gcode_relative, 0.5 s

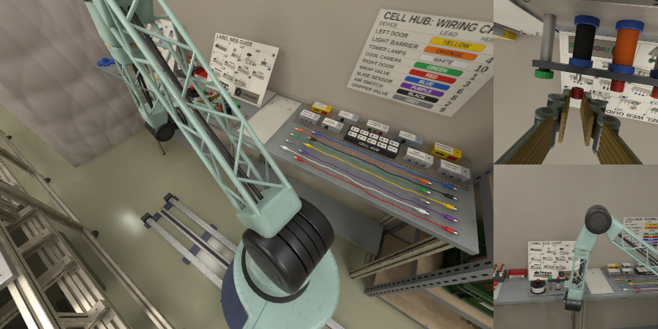R 596 -453 133, -16 -99 1, 99 -16 0, 17. Base. Camera 25 148 612, 37 -51 -77, -81 -59 0

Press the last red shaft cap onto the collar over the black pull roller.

G91 G1 X0.6 Y-0.1 Z-7.5 A0.0 B0.0 C0.0 S8.5
